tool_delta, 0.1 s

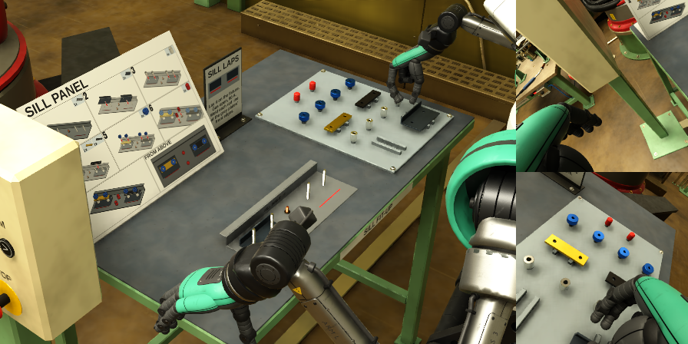R 356 954 1624, 6 97 -22, -80 19 58, 20, tips 15 29 125, 24 64 126, 7 65 126, -10 40 66, -21 40 59. L -54 800 741, 0 100 0, 88 0 -47, 96, tips 15 12 123, 21 -106 124, 4 -106 125, -13 -107 122, -28 -104 102. Base. Camera 1029, 0 59 81, 100 -1 0

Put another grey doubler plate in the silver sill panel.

R476499504488491501499t500500500i500500500m500500500r500500500l499500499 L500500500 B500500500
